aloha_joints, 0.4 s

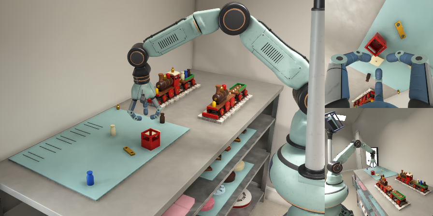R joints -23 37 76 -7 65 20, 523 212 129, -5 -8 -100, 99 10 -6, 38, tips 0 -28 133, 23 13 133, -23 13 133. Torso joints 286. Base. Camera -189 1202 683, 50 -78 -39, -84 -54 1
[-0.406, 0.646, 1.327, -0.114, 1.138, 0.353, 0.27, 0.000, -0.028, 0.133, 0.023, 0.013, 0.133, -0.023, 0.013, 0.133, 0.286, 0.000, 0.000, 0.000]

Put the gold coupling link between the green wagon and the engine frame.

[-0.504, 0.760, 1.270, -0.138, 1.001, 0.430, 0.27, 0.000, -0.027, 0.132, 0.023, 0.014, 0.133, -0.023, 0.013, 0.133, 0.286, 0.000, 0.000, 0.000]
